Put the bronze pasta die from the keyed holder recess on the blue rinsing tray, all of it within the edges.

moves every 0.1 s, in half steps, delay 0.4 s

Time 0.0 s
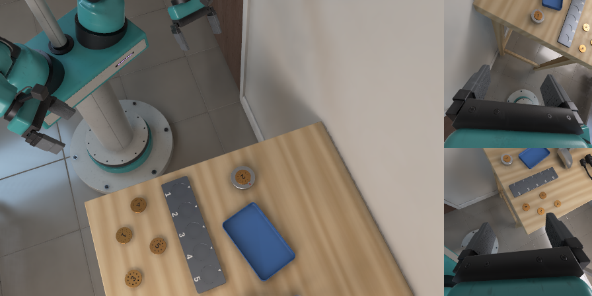C565 R405708356570570483501476403094 L483720431537573443418497443094

hold
L504504488502500501500
L512512469502502504500
L521520448505502507500
L526526431508502506500
L533532416508502506500
L538536410508502506500
L537536407508500506500
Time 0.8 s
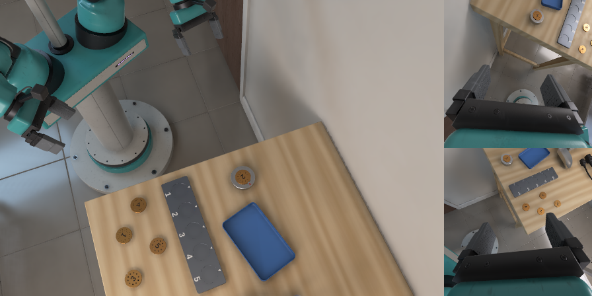C565 R405708356570570483501476403094 L484722427535575444418496443094

L536538409509498505500
L538542410509498505500
L538542410510498503492
L538544410510498503500
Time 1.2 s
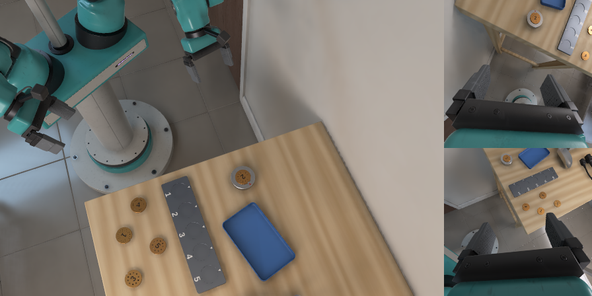C565 R405708356570570483501476403094 L492730406530581449417495444094

L535546410509498502488
L535548413508498503500
L535552413508498503491
L533554422508498503500
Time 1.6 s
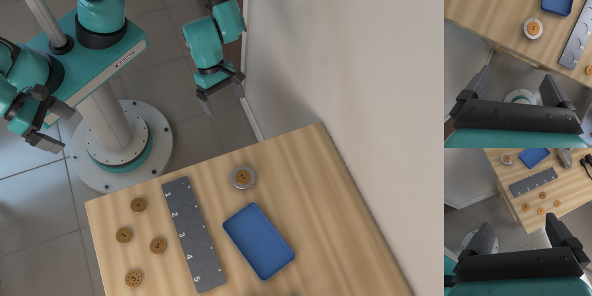C565 R405708356570570483501476403094 L499738388528585455418497442086

L529552428508500503492
L524548440508500503500
L519544454508500503500
L516536467508500503500
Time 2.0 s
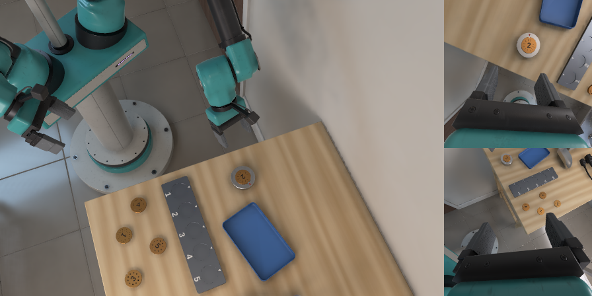C565 R405708356570570483501476403094 L507750367526589462419499441068

L510528477506500505500
L506518487
L503510492
L502502497
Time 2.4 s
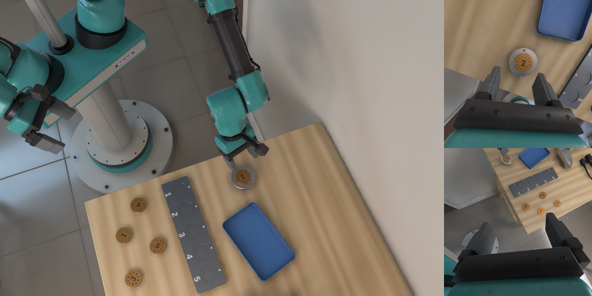C565 R405708356570570483501476403094 L511759357524591467419500441060

hold
L500500500
hold
hold
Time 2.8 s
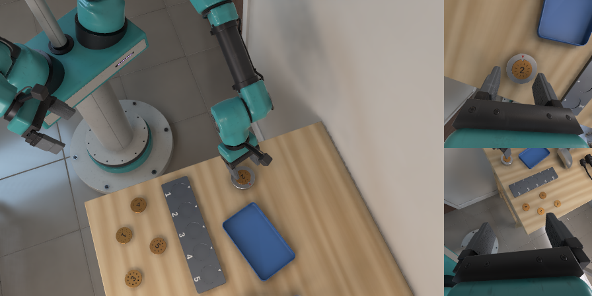C565 R405708356570570483501476403094 L512762354522592469419499441060

L501494488
L503486477
L503488477500502500500
L502492484
L501496488
hold
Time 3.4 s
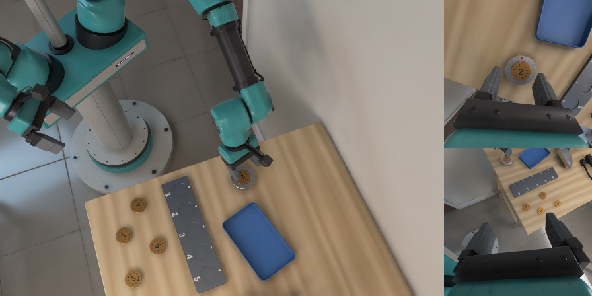C565 R405708356570570483501476403094 L512761352522592469419499441060

L501500498
hold
hold
hold
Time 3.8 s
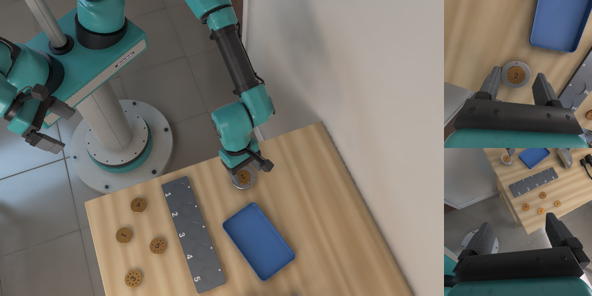C565 R405708356570570483501476403094 L513760349522592469419499442060

hold
L504520495
L507538491
L506544492
L502536497
L501528498
L500516500
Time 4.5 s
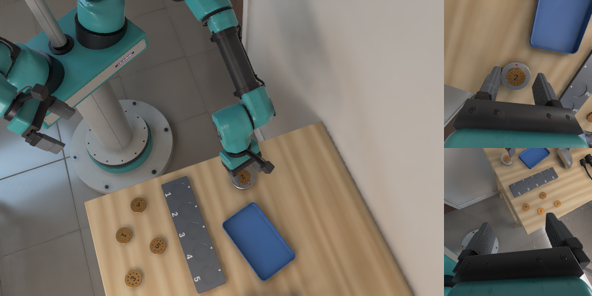C565 R405708356570570483501476403094 L513763348522592469419499442060

L500506500
hold
L498502499500500500460
L498502499500500500460
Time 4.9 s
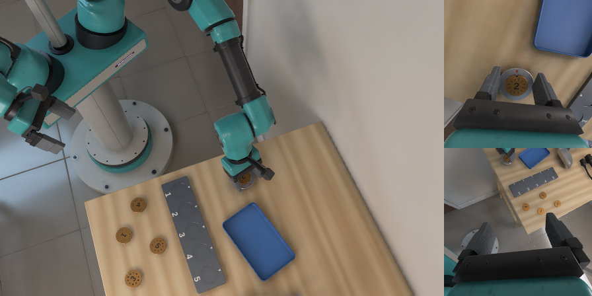C565 R405708356570570483501476403094 L514770347522592469419499442060

L498502499500500500460
L500502500500500500460
L500502500500500500490
L500502500500500500490
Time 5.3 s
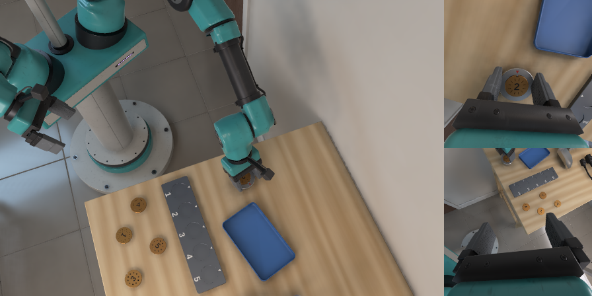C565 R405708356570570483501476403094 L514770347522592469419500442046

L500502500500500500490
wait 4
L500488500
L500474497
L502454484500502500500
L503446467
L505454435498504499500
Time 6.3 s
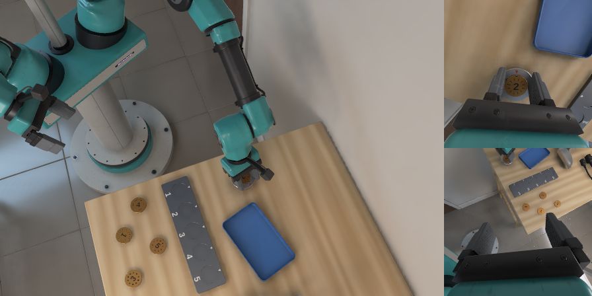C565 R405708356570570483501476403094 L514769347522592469419500442044

L505472410498504499500
L506492403498504499500
L506506408498504499500
L508520419498504499500
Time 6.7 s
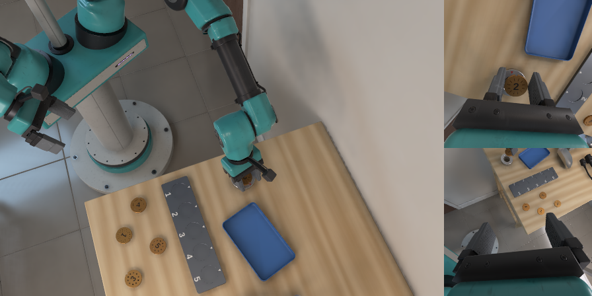C565 R405708356570570483501476403094 L514759340522592468418500443044

L505530435497504498500
L503534451
L501530470498502499500
L501524486
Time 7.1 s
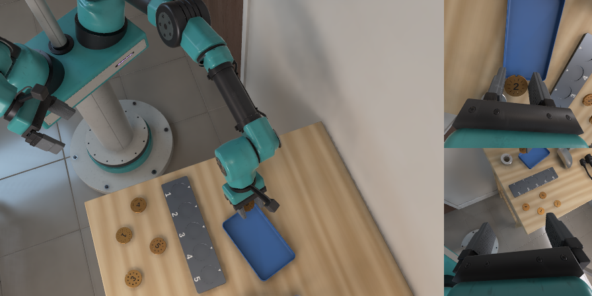C565 R405708356570570483501476403094 L515759322521592467416500446044

hold
hold
hold
hold
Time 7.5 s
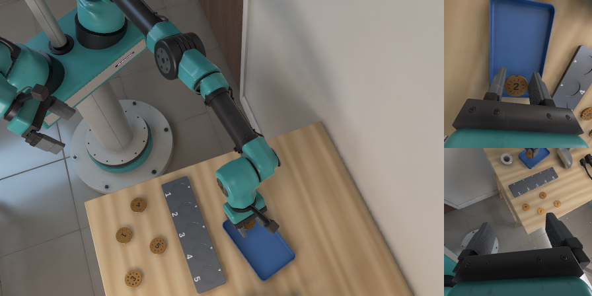C565 R405708356570570483501476403094 L515766313521592466415500447044

L500512500
L500522500
L500526500
L500518500
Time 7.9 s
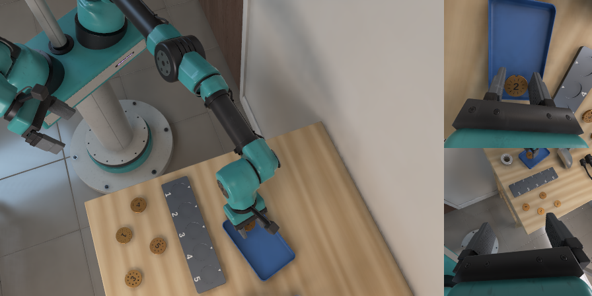C565 R405708356570570483501476403094 L515766313521592466415500447044

L500516500
L500512500
hold
hold
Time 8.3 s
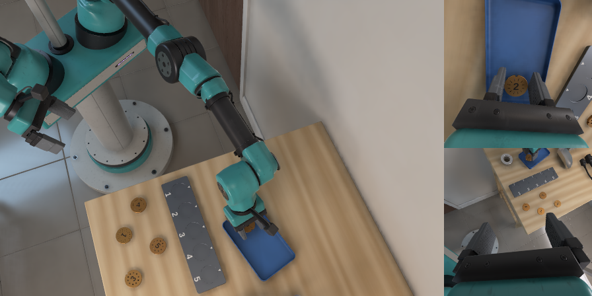C565 R405708356570570483501476403094 L515770313521592466415500447044

L500504500500500500513
hold
hold
hold
L500490500
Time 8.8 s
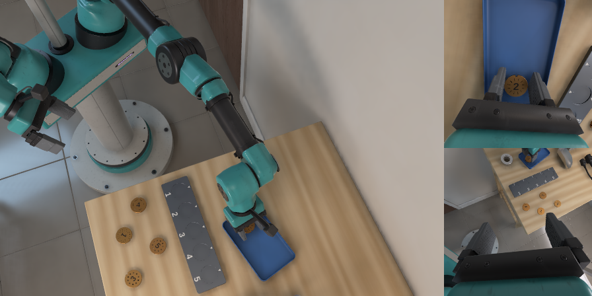C565 R405708356570570483501476403094 L515772313521592466415500447044

L499472502
L496450505
L493430512
L485418522500500500537
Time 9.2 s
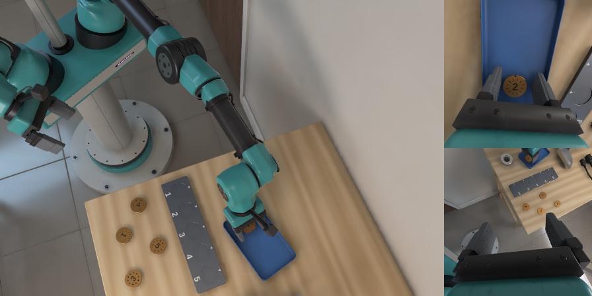C565 R405708356570570483501476403094 L515772313521592466415500447057

L480410532
L477422535
L480442532
L485470522
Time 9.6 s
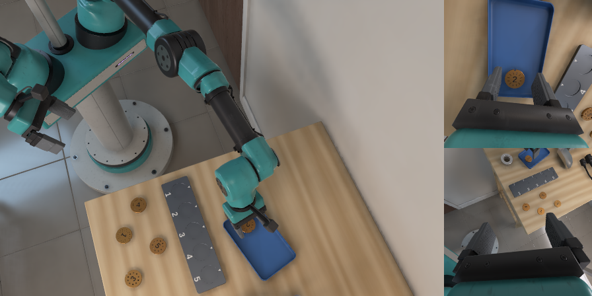C565 R405708356570570483501476403094 L515763314521591466415500447057

hold
L499498502
hold
hold
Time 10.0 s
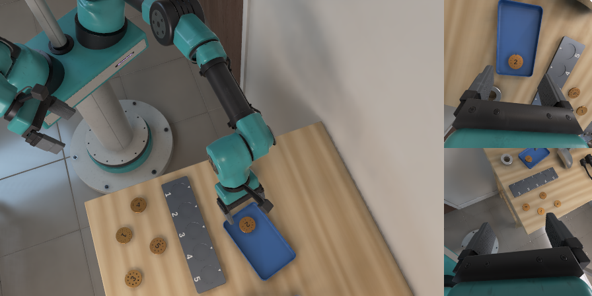C565 R405708356570570483501476403094 L510746322521591465415500447092

hold
hold
hold
hold
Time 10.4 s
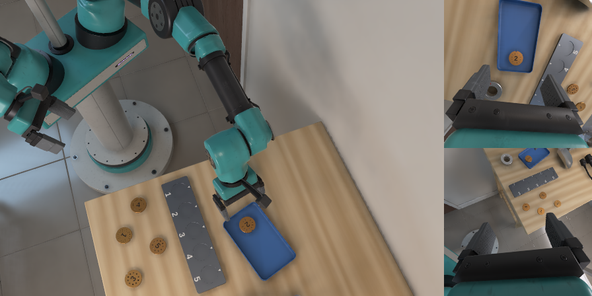C565 R405708356570570483501476403094 L509745322521591465415500447094

hold
hold
hold
hold
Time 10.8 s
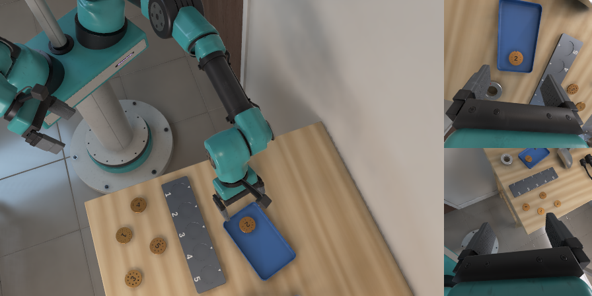C565 R405708356570570483501476403094 L509745322521591465415500447094

hold
hold
hold
hold
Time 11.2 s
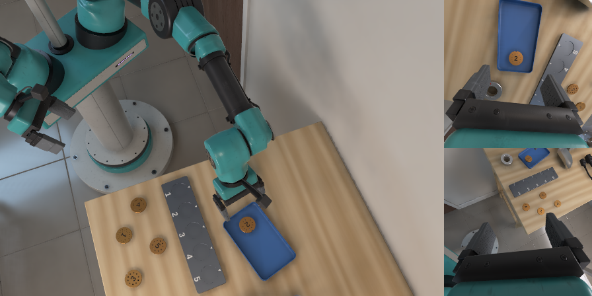C565 R405708356570570483501476403094 L509745322521591465415500447094

done
